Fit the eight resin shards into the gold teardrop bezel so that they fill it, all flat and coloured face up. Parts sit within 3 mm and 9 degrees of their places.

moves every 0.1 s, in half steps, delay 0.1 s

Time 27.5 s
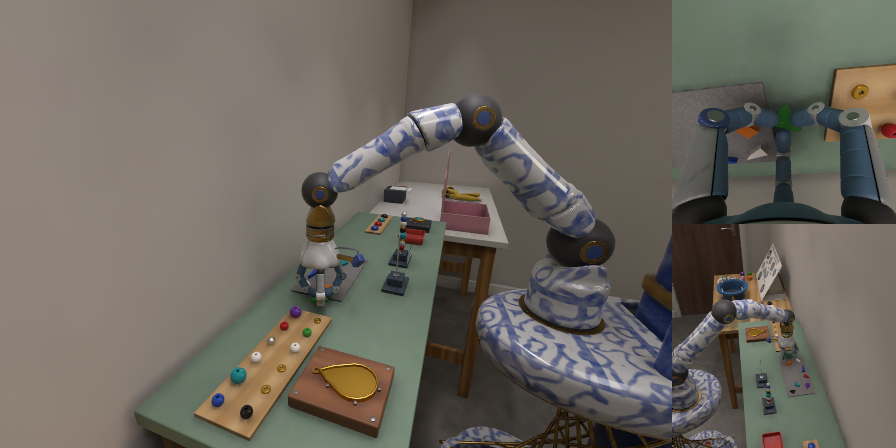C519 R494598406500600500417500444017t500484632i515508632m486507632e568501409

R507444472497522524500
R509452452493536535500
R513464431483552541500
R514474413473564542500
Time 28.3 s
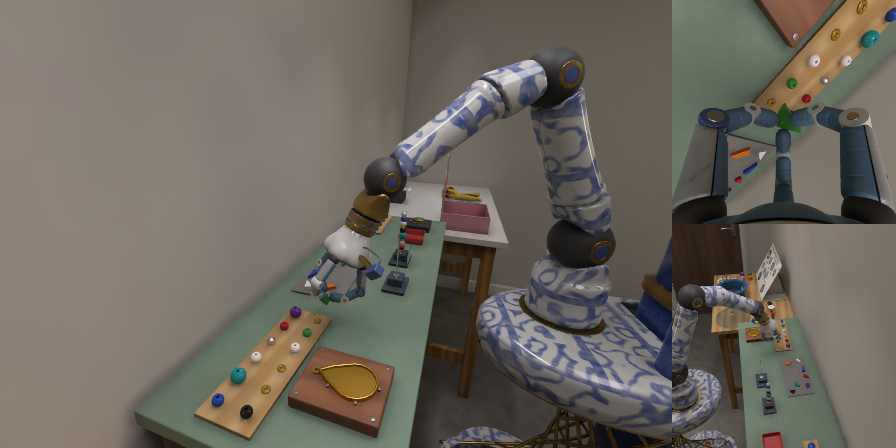C519 R498582379457590492411458516017t500484632i515508632m485507632e593483397

R533500401458574477500
R537502401465576465500
R539506407477574456500
R537512417490570450500
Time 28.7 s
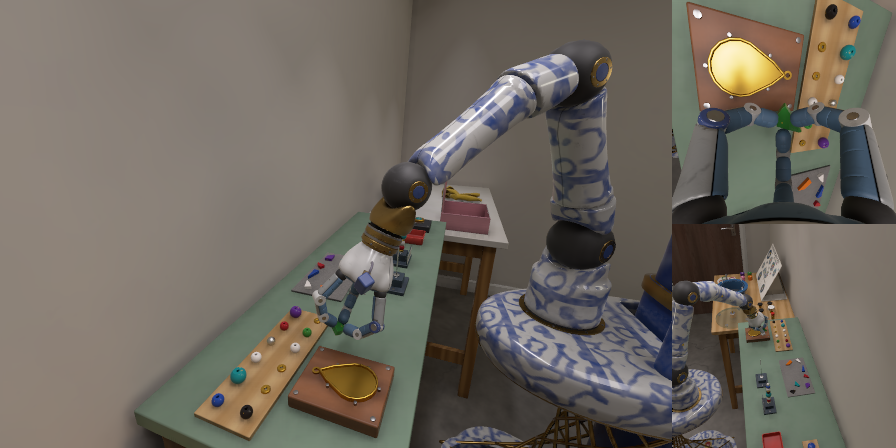C519 R506583357464592488434484573017t500484632i514508632m485507632e595484387

R531516432502558453500
R525518450509544461500
R517520471509528473500
R508520486506514485500
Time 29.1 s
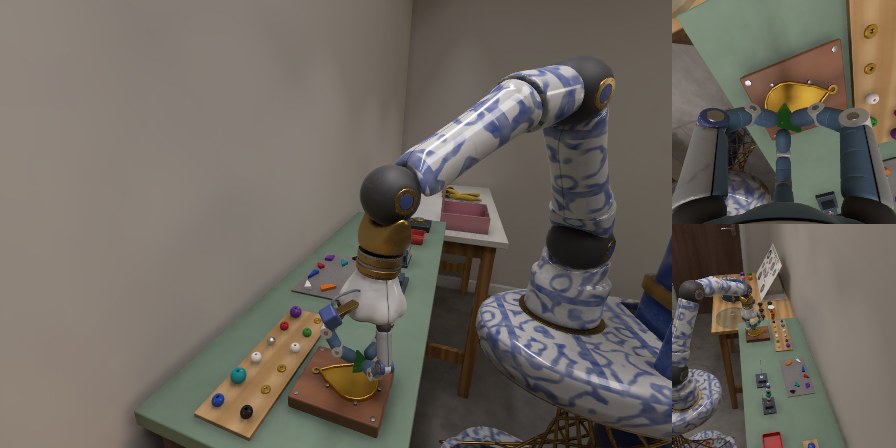C519 R514586342493600497470501595017t500484632i514508632m485507632e587492374

R502512497
hold
hold
hold
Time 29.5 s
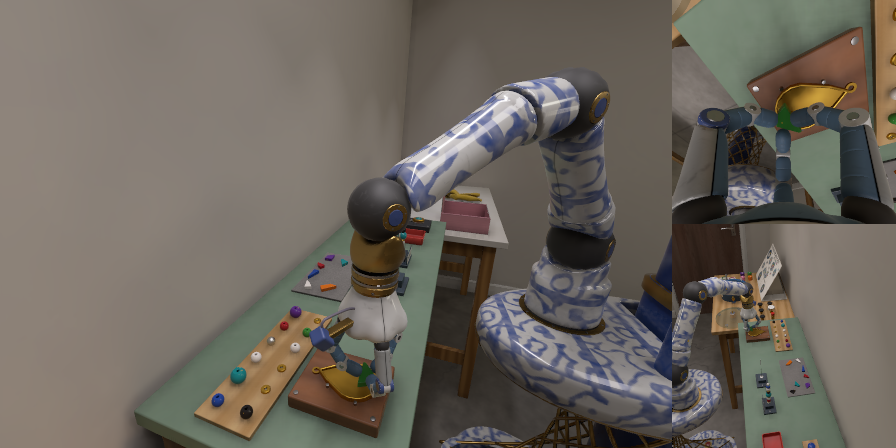C519 R515589340500600500476500597017t500484632i514508632m485507632e584495371

R500500500
R498504499
R497508498
R496510500500498500500
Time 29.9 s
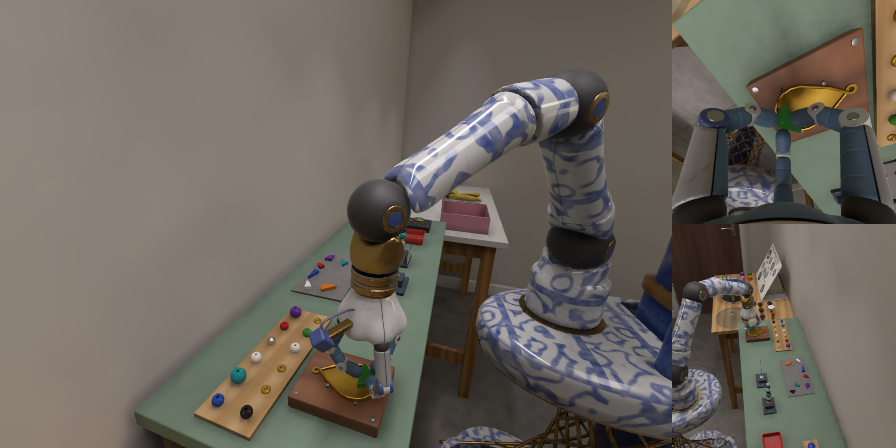C519 R515589340500600500476500597017t500484632i514508632m485507632e583495371

R497510501
R498510499i497498499m504499498
R500508500
R500506500
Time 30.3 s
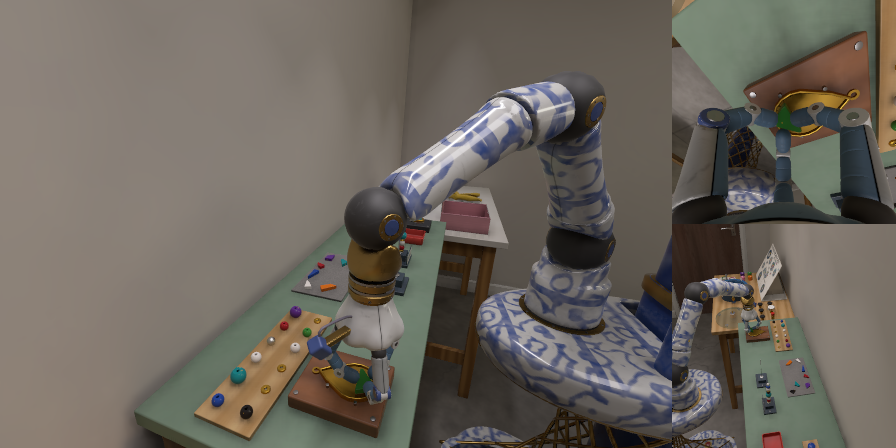C519 R514592340500600500475500597017t500484632i515508633m486507632e582496371

R500504500i496498498
R501502498
R501506498
R500508500
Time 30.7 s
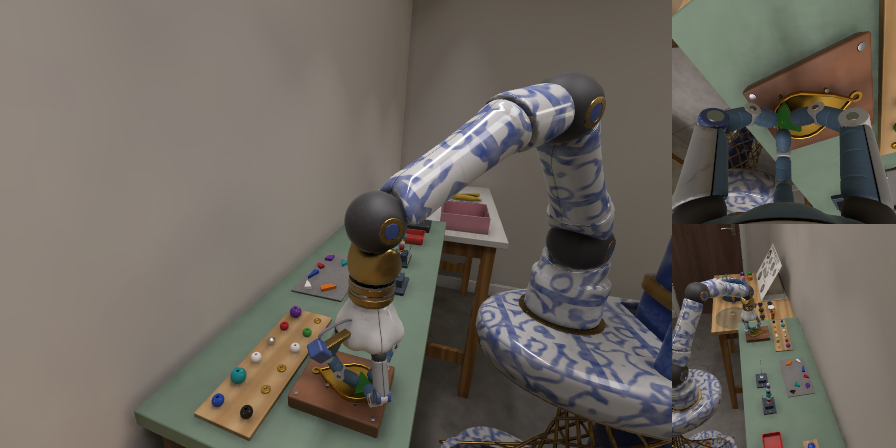C519 R514593340500600500475500597017t500484632i515508633m486507632e582496370

R500506500i496498497
R500500500
R500498500
hold
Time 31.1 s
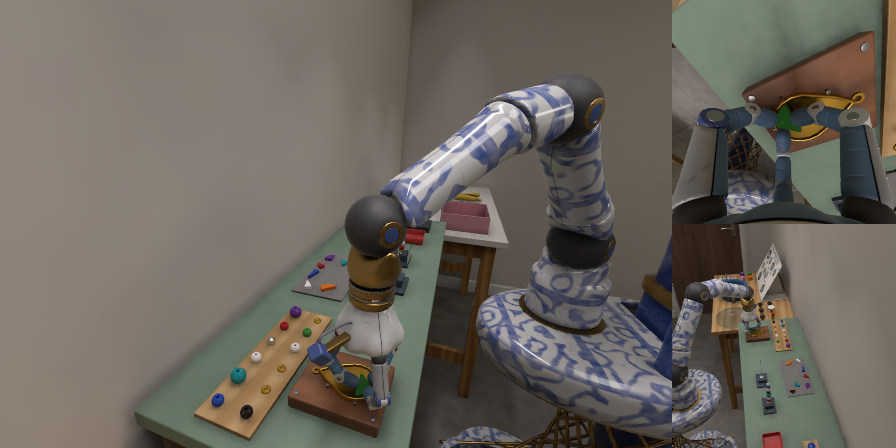C519 R514594340500600500475500597017t500484632i515508633m486507632e582497370

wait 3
Ri497499498m502499499
R500496500t500501500i499499500m501500500
R500494500t500499500i501500500m499500500
R502490501t500498500i501501500m499501500
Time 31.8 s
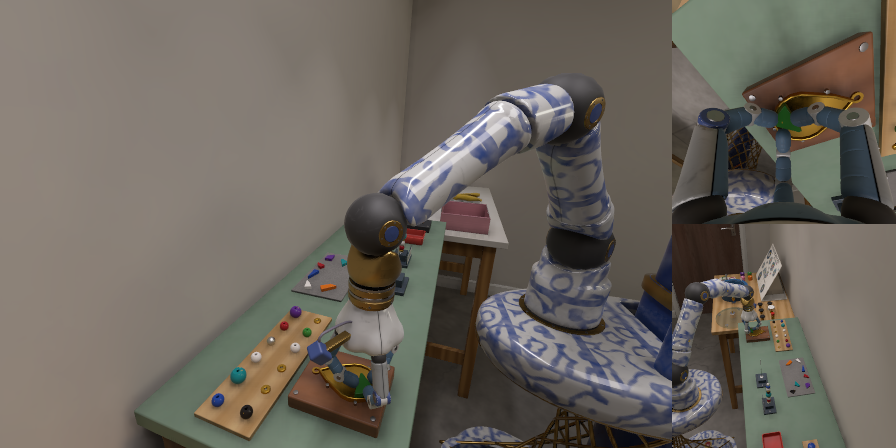C519 R514593340500600500475500597017t500484632i515508633m486507632e582497370

R502482501t500497500i502501500m498501500
R500474500t500496500i503502500m496503500
R500476500
R500480500
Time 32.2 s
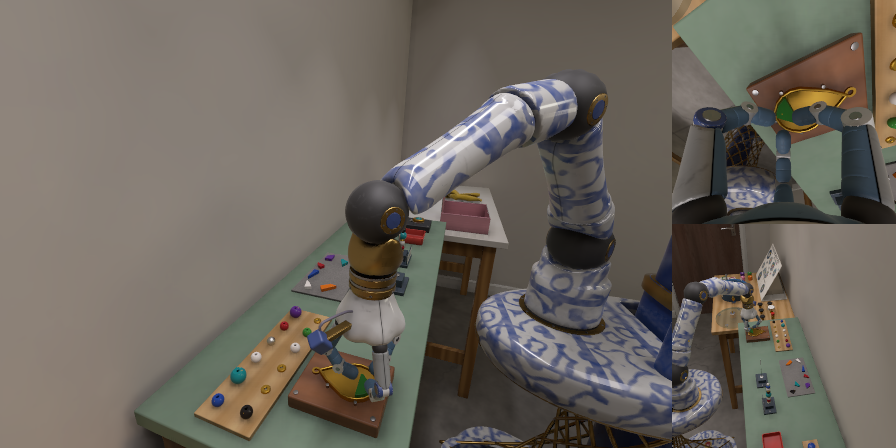C519 R514589339500600500475500597023t500480632i517510633m483509632e583496371

R499488502
hold
hold
hold
R498488503498500503500
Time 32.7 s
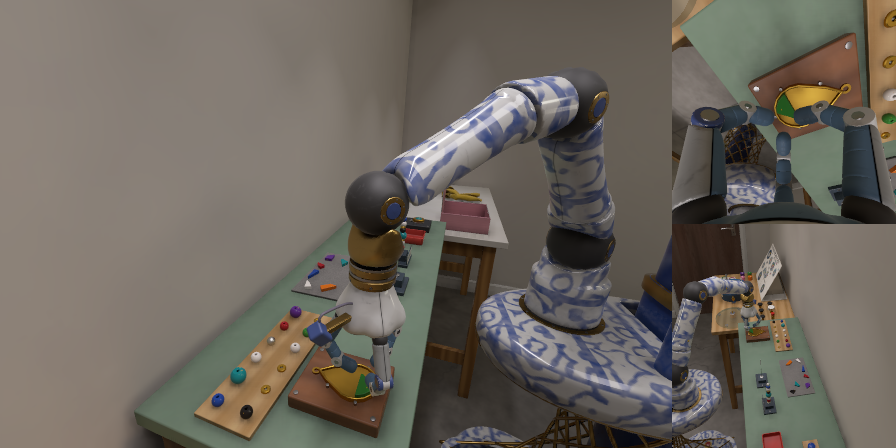C519 R514587340500600500475500597026t500479632i518510633m482510632e583495371

R494476510495498509500
R486476529492496518500
R474480548488492528500
R463484571488488540500
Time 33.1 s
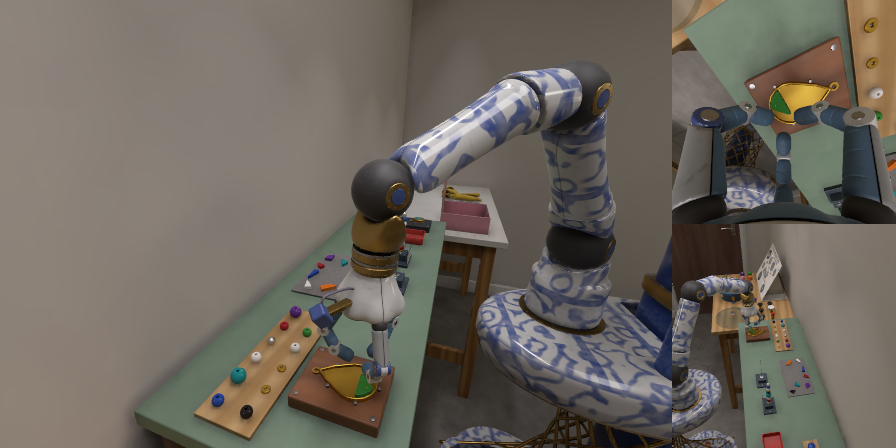C519 R512583343492600496473502596026t500479632i518510633m482510632e587491375

R455490589493486544500
R451494603499484541500
R452498613507484536500
R455498620514486524500
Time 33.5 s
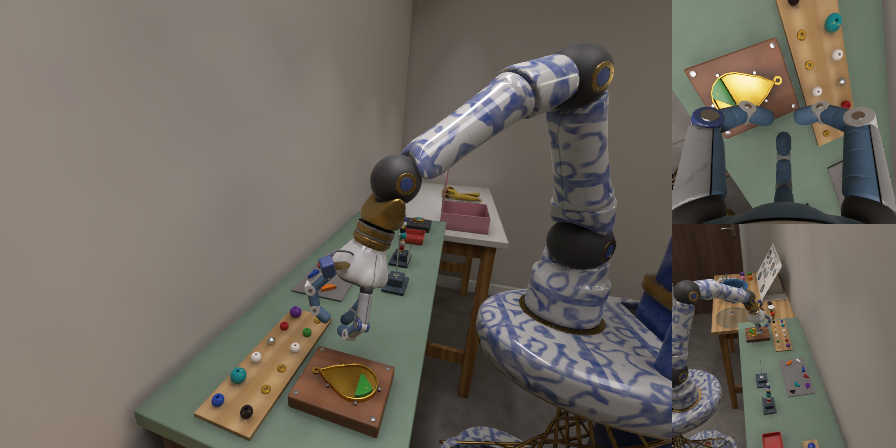C519 R502581361464592488463497593026t500479632i518510633m481510632e594484387

R461498621518488513500
R467502624522488506500
R473500625521486503500
R479498627522486501500
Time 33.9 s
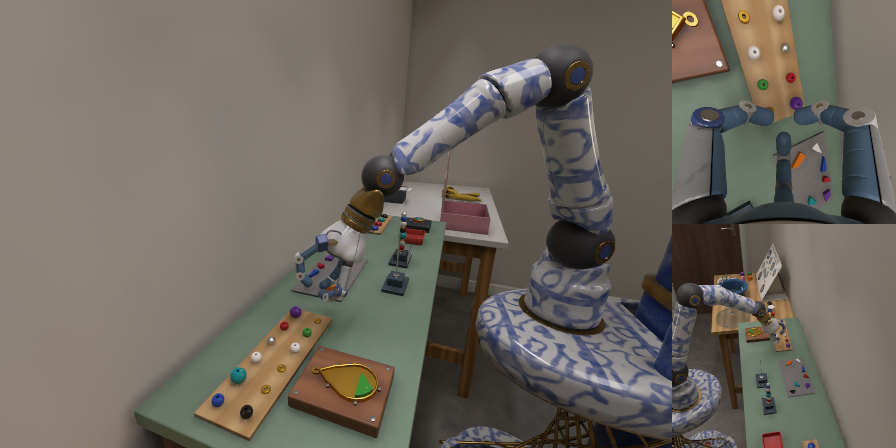C519 R493581388453588495455481587026t500479632i518510633m481510632e592484395

R487500629523488497500
R493502630521488484500
R496506630516486472500
R502514624509486461500
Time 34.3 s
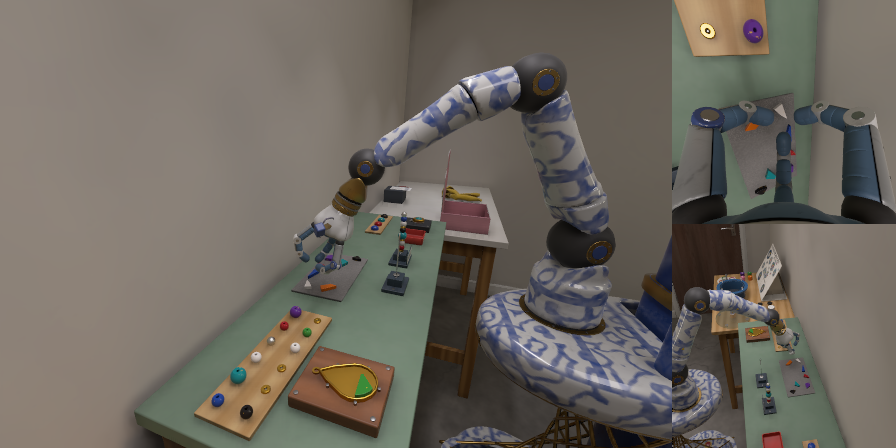C519 R489581417458590504444470578026t500479632i518510633m481510632e587486403

R507522618503486455500
R507528595498488457500
R508534570494492462500
R506540541495494474500
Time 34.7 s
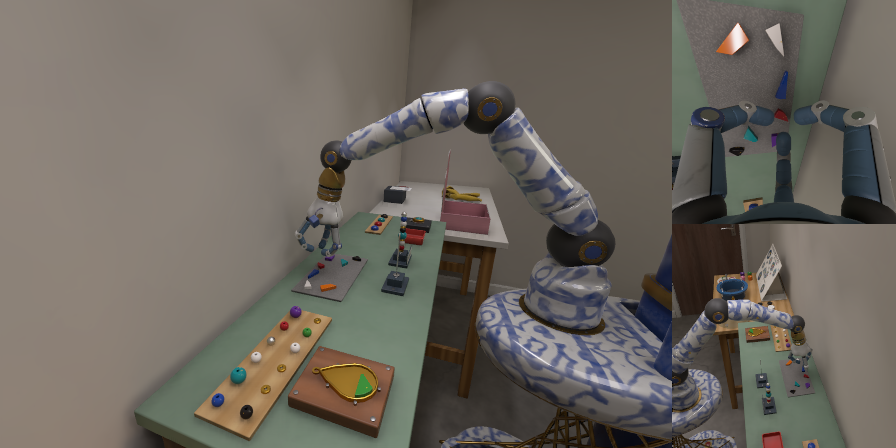C519 R491585442487599503430489570026t500479632i518510633m481510632e572497415

R503538518496498486500
R501522505
R500506500
hold
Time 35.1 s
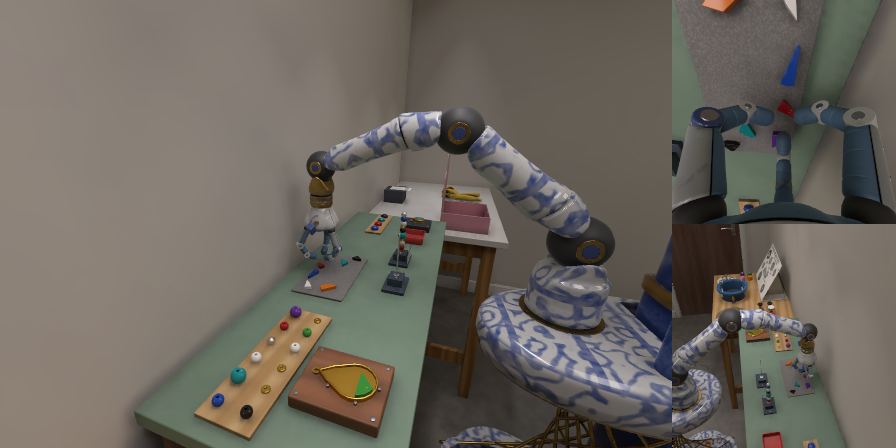C519 R492593448500600500427500568026t500479632i518510633m481510632e565506420

hold
R498508499500498500500t500502500i498499499m502499500
R498514499500496500500i497499498m502499499
R498518499t500503499i496498497m503498498
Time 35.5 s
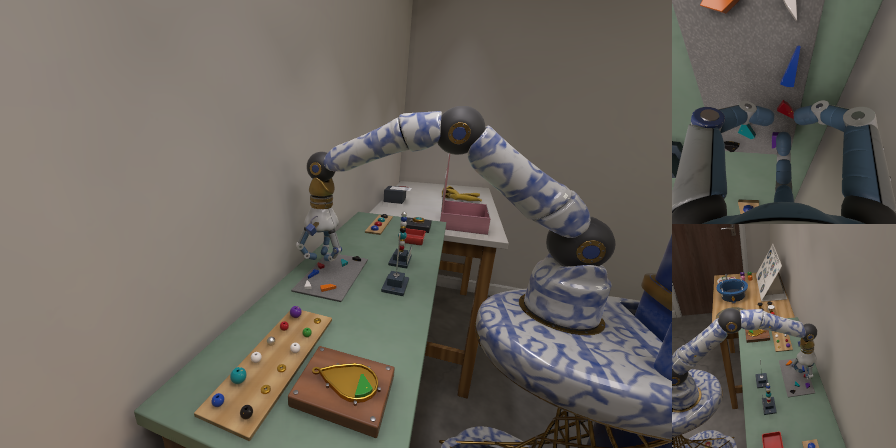C519 R492593448500600500427500568025t500480632i518510633m482510632e565506420

R498518499t500500501i499500500m501500500
R498516499t500501499i498499499m503499499
R500512500t500500501i501501502m500500502
Rm500500501
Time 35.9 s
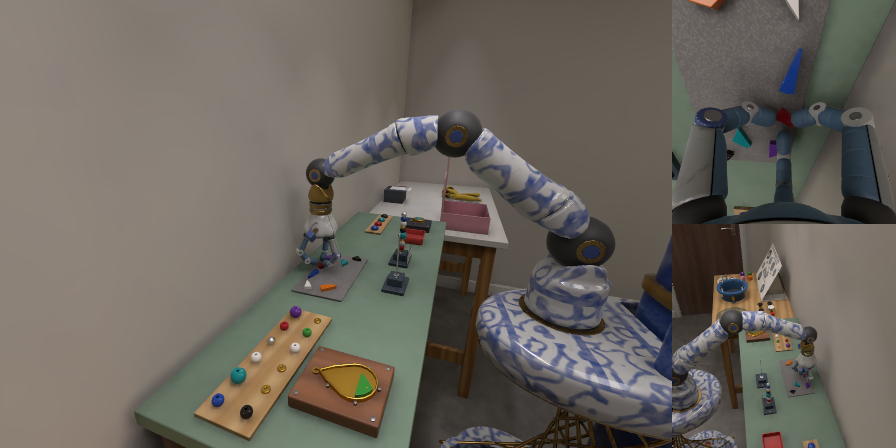C519 R492597448500600500426500567020t500482632i515509631m484509631e564508420

hold
R500500500
hold
Rt500503500i498498500m502499500
Rt500505500i496497500m504498500
Rt500505500i496497500
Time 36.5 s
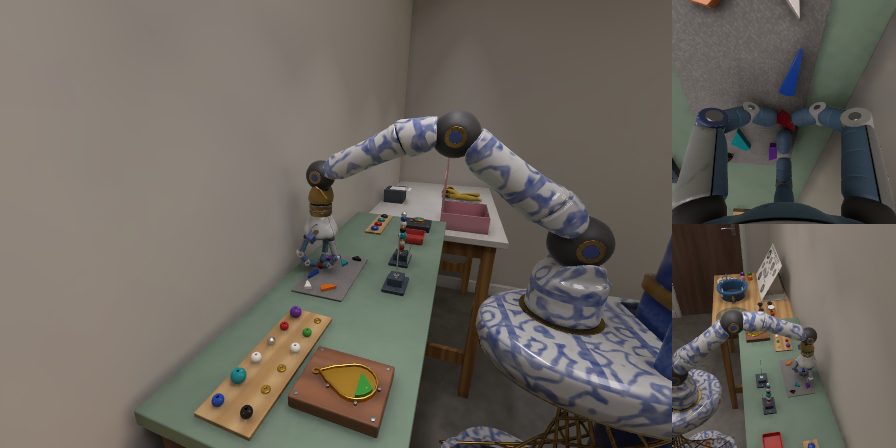C519 R492598448500600500426500567019t500483633i515509633m485509632e563508420

Rt500505500i495497500m504498500
Rt500504500i495498500m504498500
Rt500500499i498499499m501499499
Rt500502498i495498496m504498497
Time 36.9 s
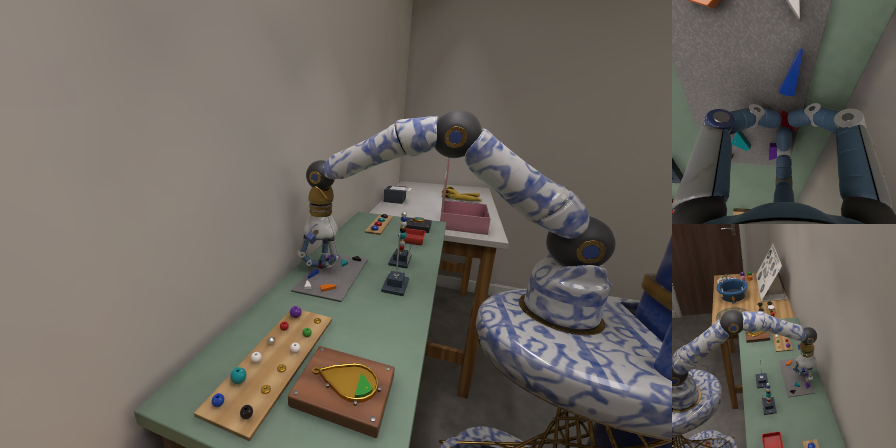C519 R492598448500600500426500567011t500488634i512507634m488507634e563508420

Rm504498496
Rt500502498i496498496
hold
Rm505500498
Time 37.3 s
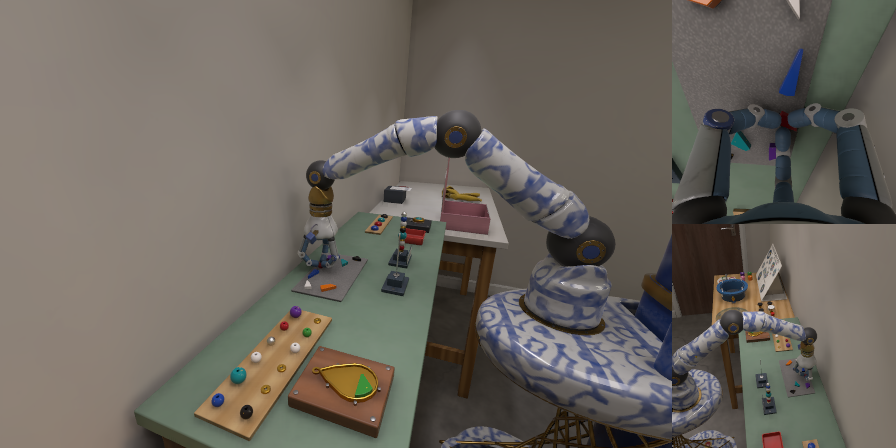C519 R492598448500600500426500567011t500488632i512507633m487506632e563508420

hold
hold
R500492500
R501482498500498500500
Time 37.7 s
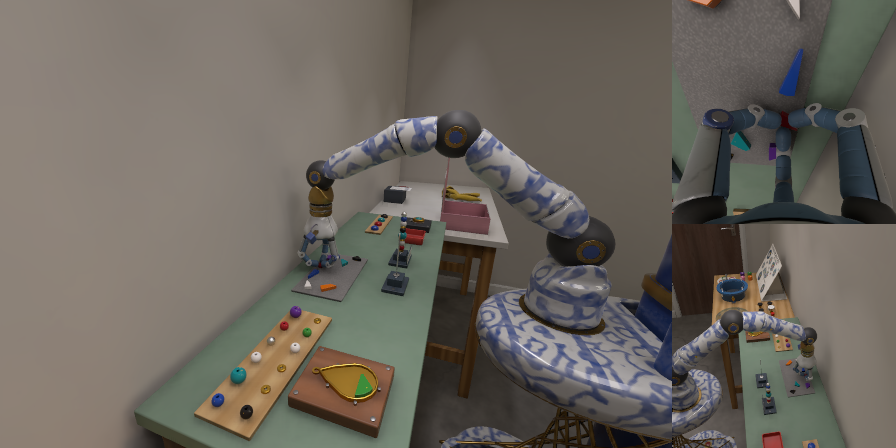C519 R492598448500600500426500567011t500488632i512507633m488506633e563508420

R501464494502496504500
R499452486504492509500
R499452467507478520500
R496460444512464530500
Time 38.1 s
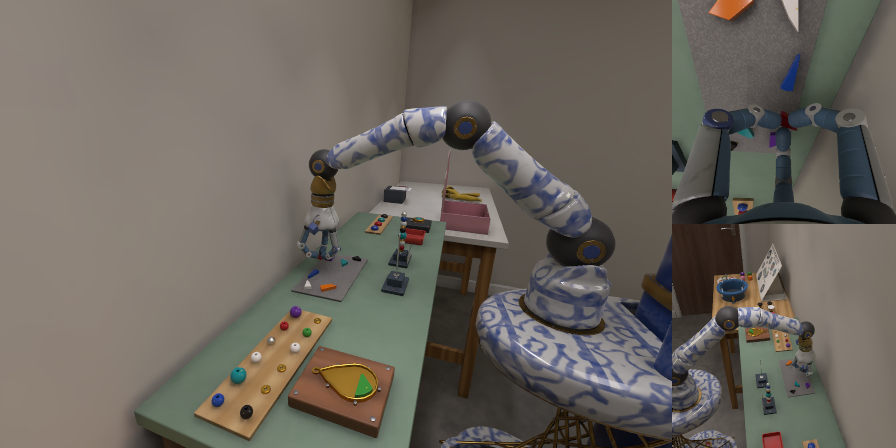C519 R492590445494600502422494563011t500488632i512507633m488506633e567503418

R496468416517446538500
R498478392522430541500t500501500m505500497
R502488383525424536500
R506494376526420527500
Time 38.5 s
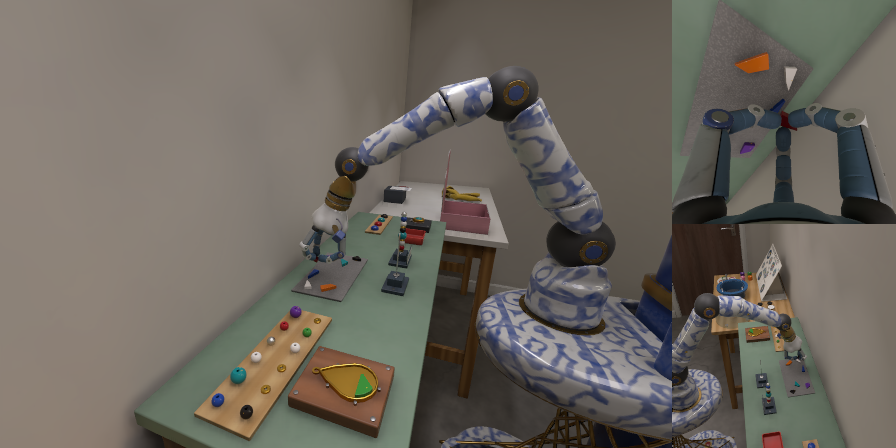C519 R490584425464593506409463521011t500488632i513507633m488506632e582489410

R512498373526420515500
R516500377526422506500
R522500379528420500500
R529500380528420500500m505501498
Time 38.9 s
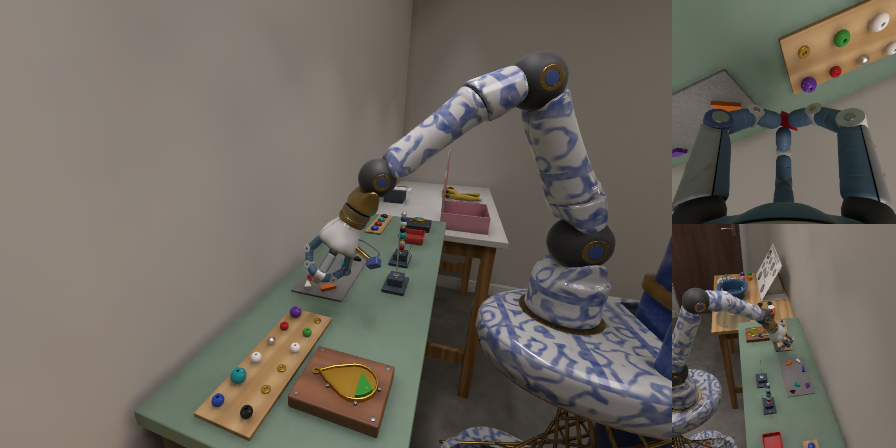C519 R493583397453588499421457457011t500488633i513507633m488506632e590484405

R534498383528422500500
R539500386527422497500
R544502389527420490500
R547502396528420479500i494498496
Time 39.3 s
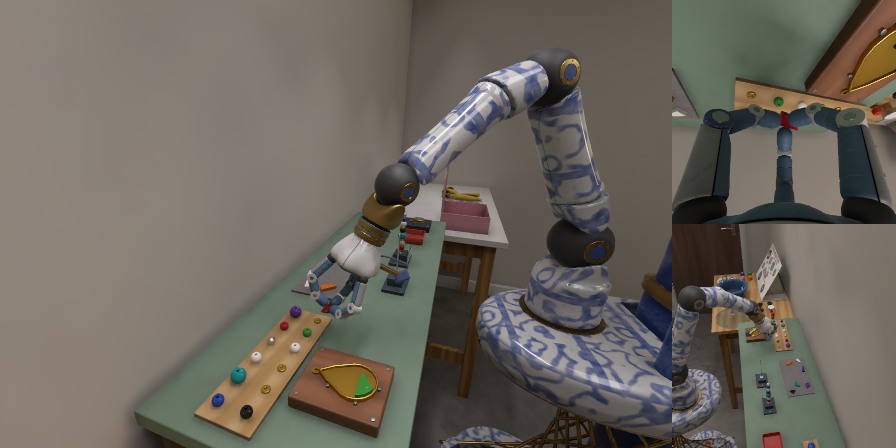C519 R501583371457590490462472412012t500487633i513507633m488508632e592483401

R549506401529422471500
R545512411527428465500
R540516428524440463500m504499497
R530520448519454467500
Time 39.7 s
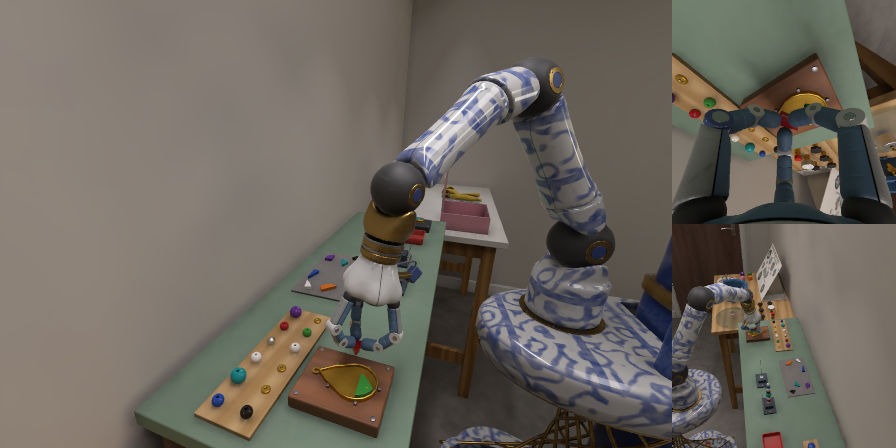C519 R513585350484599493514496401012t500488633i513507633m488508632e584488398

R520522470511472477500
R510520487505488487500m504499498
R503512495
hold
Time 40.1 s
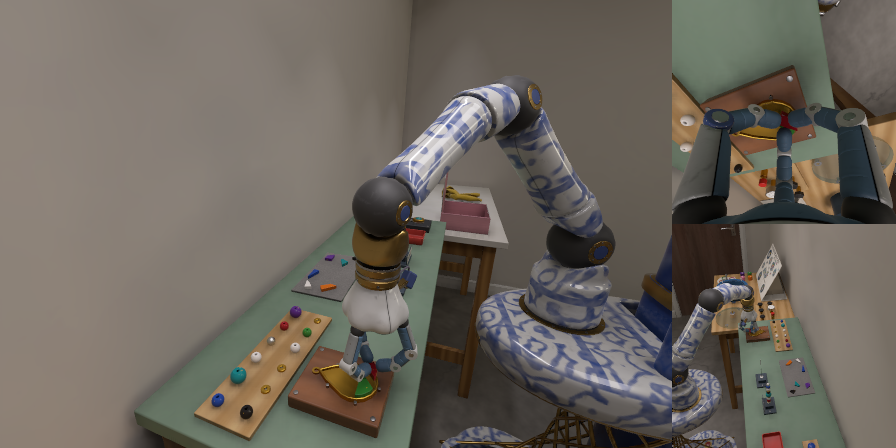C519 R517590345500600500532500405012t500488633i513507633m488507632e574495393

R500500500500500500500
hold
hold
R501502503500502500500
R502504501500504500500
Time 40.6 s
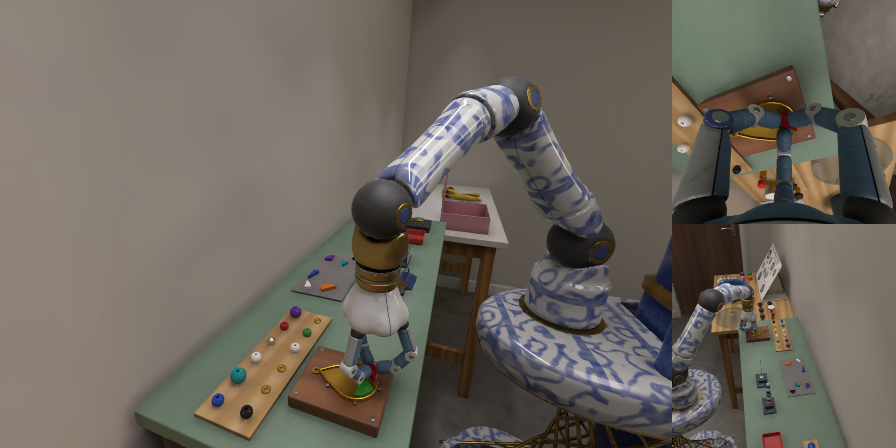C519 R517590345500600500532500405012t500488633i513507633m488507632e574496393

R502506501500504500500
R502508501
R500508500
R497504498
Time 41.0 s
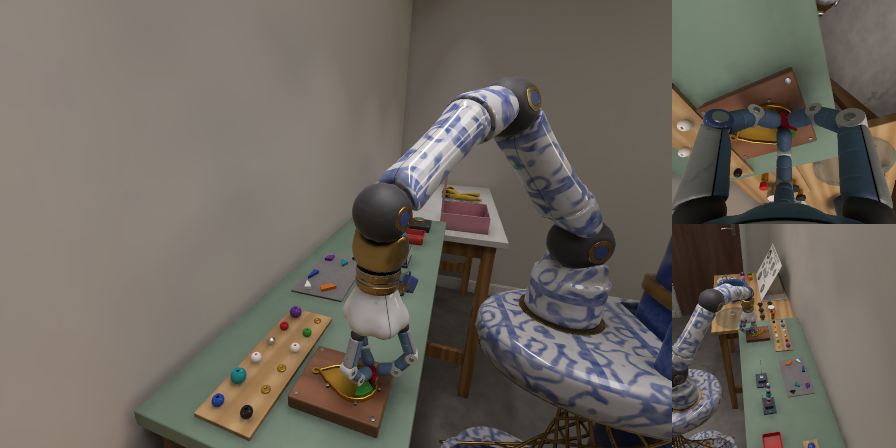C519 R517591345500600500530500405012t500488633i513507633m488507632e574496393

R495502497
R498504499
hold
R500502500
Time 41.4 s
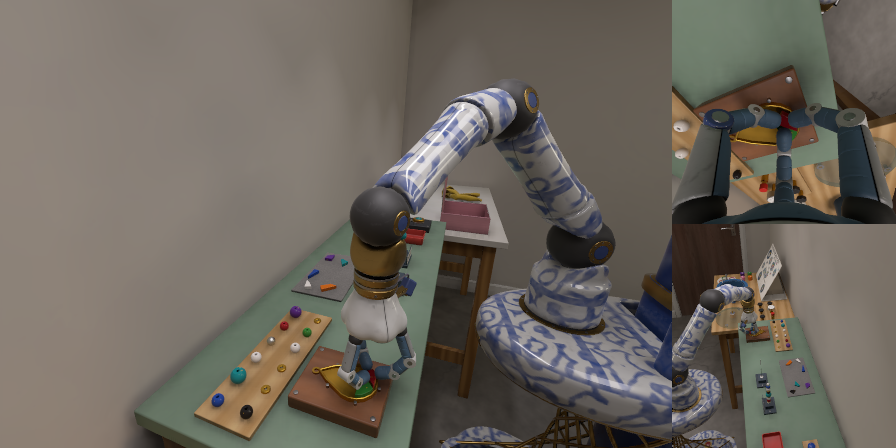C519 R516592344500600500530500405012t500488633i513507633m488507632e573496392

R500502500
R502506501
R502506501
R500498500t500501499
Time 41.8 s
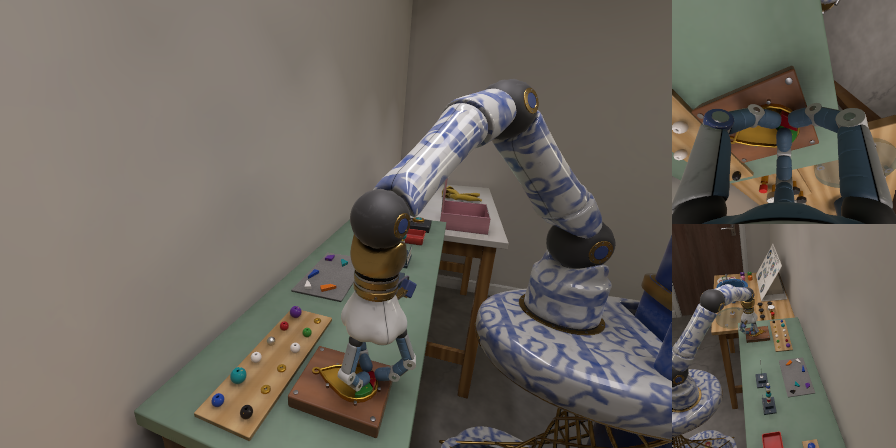C519 R516593344500600500530500405012t500487633i513507633m488507632e573497392

hold
Ri494499497m505499498
hold
hold
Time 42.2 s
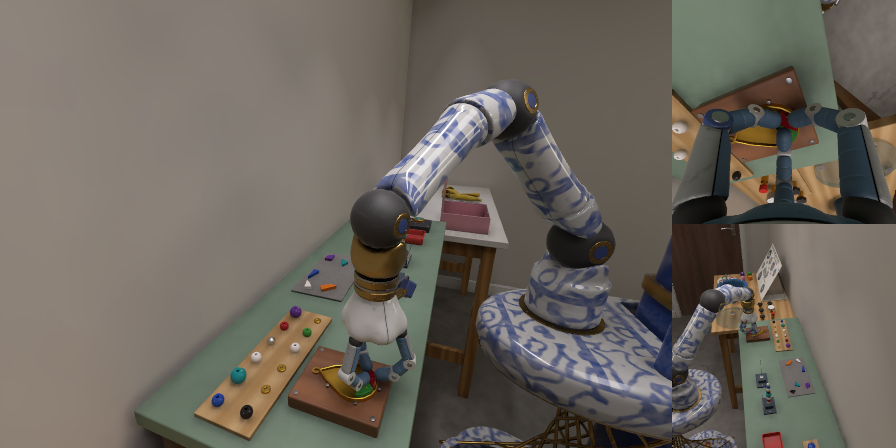C519 R516593344500600500530500405012t500487632i513507633m488507632e573497392

hold
Ri496499498m504499498
R502498501t500501500i498500499m501500499
R502494501t500499500i501500500m499500500
R500490500t500498500i501501500m499501500
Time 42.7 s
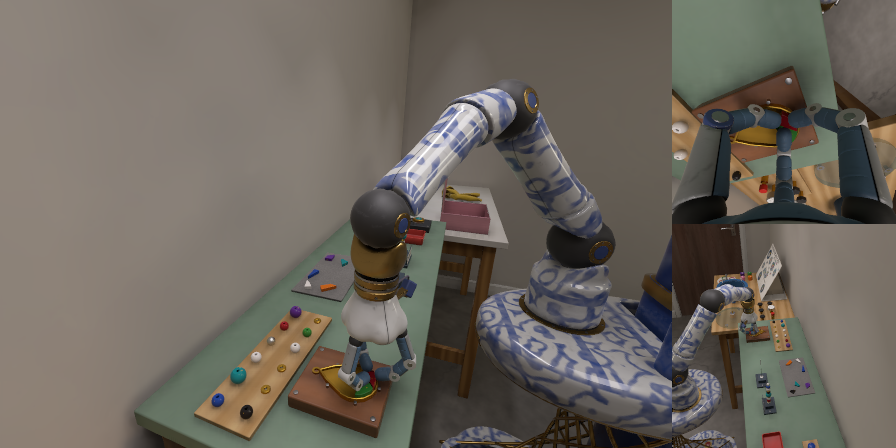C519 R517593344500600500530500405012t500488632i512507633m488507632e573496392

R500482500t500497500i502501500m498501500
R500474500t500495500i504502500m497502500
R500474500i503502500
R500480500t500497500
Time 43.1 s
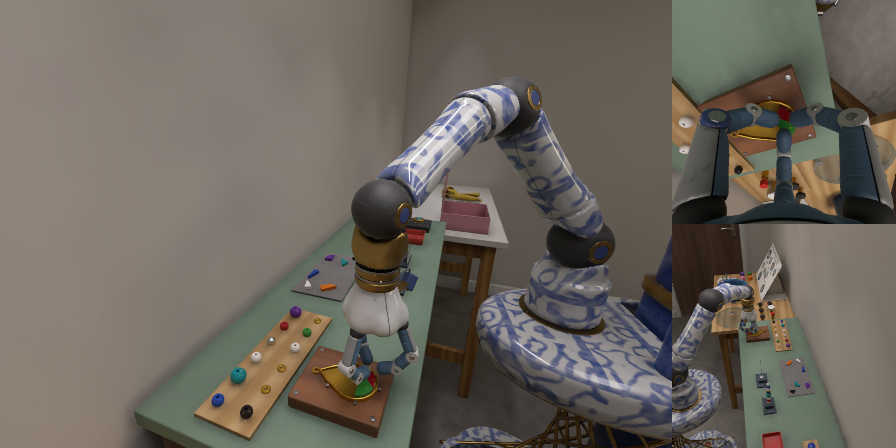C519 R517589344500600500530500405017t500484632i514508633m486508632e574495393

R500488500
hold
hold
hold
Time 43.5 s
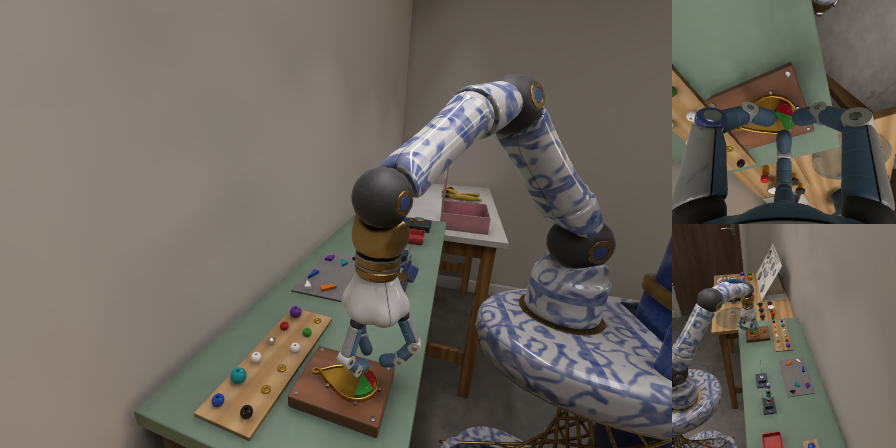C519 R517586344500600500530500405021t500482632i516509633m484509632e575495393

R498488503498504503500t500497500i502501500m498501500
R494478510495510509500
R486476524490522517500t500498500m498501500
R475478539484538528500
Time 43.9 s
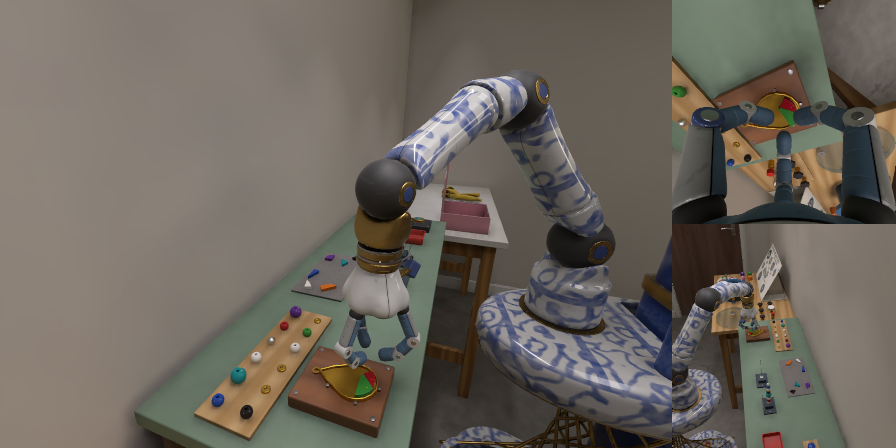C519 R515583346495600497524499403025t500479632i518510633m483510632e577493394

R466484559476554532500
R456490574472568537500
R450494589470578531500
R452496594468580523500
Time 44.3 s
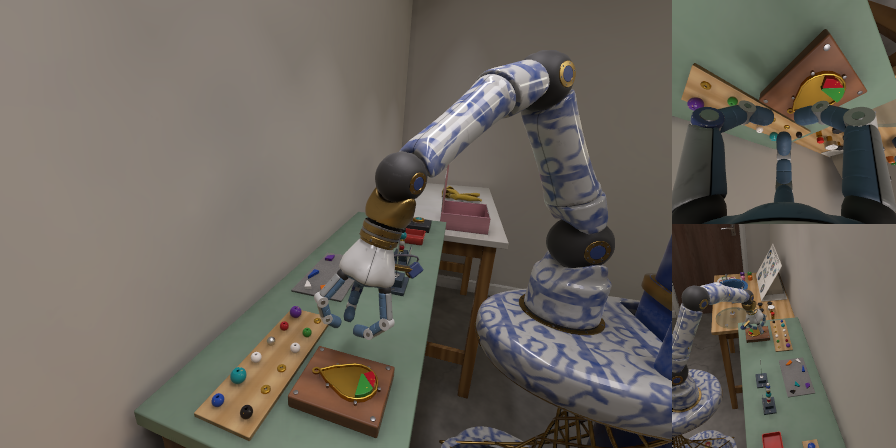C519 R506580359467594488482482403026t500479632i518510633m482510633e589485399

R454498603469582514500
R457500605470582503500
R462500605470580499500
R465500607472580497500
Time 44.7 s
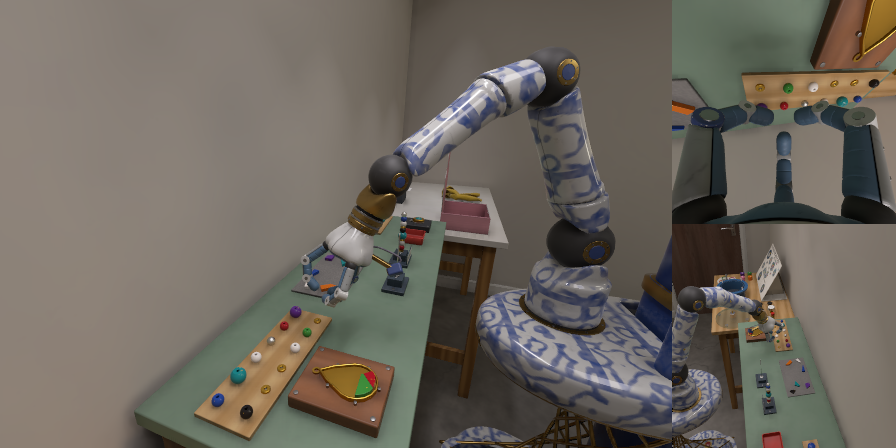C519 R496580382454588492432459439026t500479632i518510633m482510633e593483402

R472500611472580497500
R475500613472580497500
R480500613473580487500
R483504615475580476500
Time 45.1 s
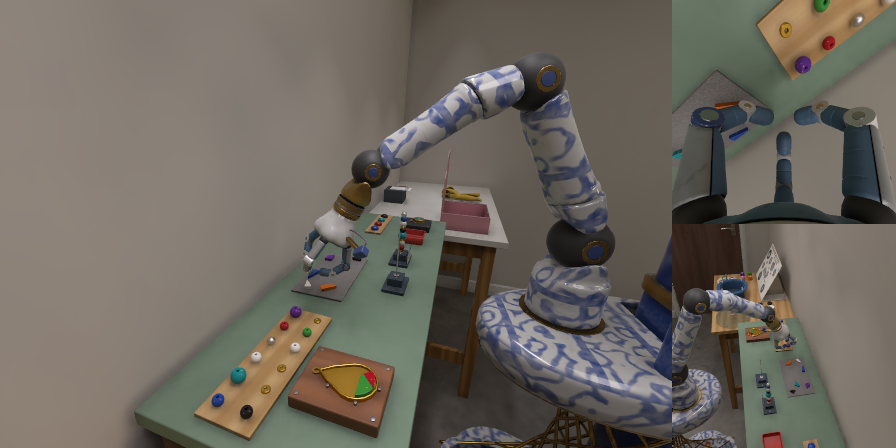C519 R489580407455589501411455499026t500479632i518510633m482510633e590485405

R488514611478578466500
R493524603479574460500
R495532583484560460500
R499536562489544463500
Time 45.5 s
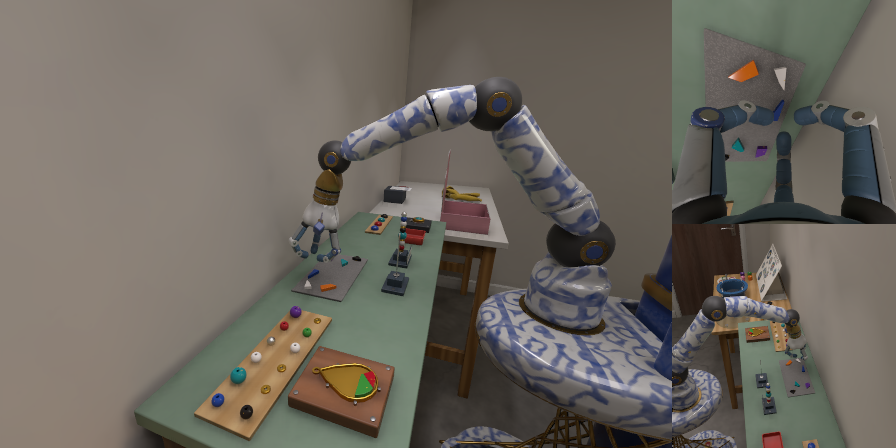C519 R488584431483598503419484556026t500479632i518510633m482510633e576494410

R501540538494528475500
R501540519496514486500
R500524507
R499508502
